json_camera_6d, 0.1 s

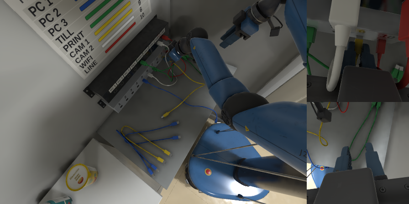R 295 -252 576, -35 26 90, 29 -88 37, 28. L 70 -227 715, -40 3 91, 57 -77 28, 13. Base. Camera 1464, -13 -42 -90
{"right": {"position": [0.295, -0.252, 0.576], "rotation": [-0.891, -0.391, -0.232, 0.290, -0.882, 0.373], "gripper": 0.028}, "left": {"position": [0.070, -0.227, 0.715], "rotation": [-0.712, -0.636, -0.297, 0.574, -0.771, 0.276], "gripper": 0.013}, "base": [0.000, 0.000, 0.000]}

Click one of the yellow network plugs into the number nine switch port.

{"right": {"position": [0.294, -0.252, 0.577], "rotation": [-0.891, -0.391, -0.231, 0.290, -0.882, 0.373], "gripper": 0.028}, "left": {"position": [0.065, -0.229, 0.716], "rotation": [-0.712, -0.636, -0.298, 0.573, -0.772, 0.276], "gripper": 0.000}, "base": [0.000, 0.000, 0.000]}
